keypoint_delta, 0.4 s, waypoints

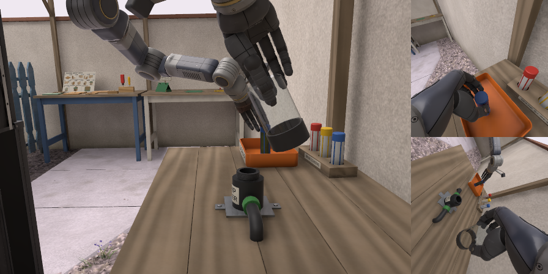R 87 39 458, 45 89 0, 8 -4 100, 46, tips 16 18 124, 21 79 125, 5 79 125, -12 73 121, -28 74 109. L 192 195 1034, 46 88 -10, -20 0 -98, 33, tips 16 -22 124, 22 -70 126, 4 -71 126, -12 -63 122, -28 -66 109. Base. Camera 1156, 0 22 98, 100 2 0

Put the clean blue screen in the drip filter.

R501499500498501515496502486t502531491i500482497m501489497r500500500l500500500 L479451501496499483503499518t500508500i499491499m500491499r500484500l500484500 B500500500
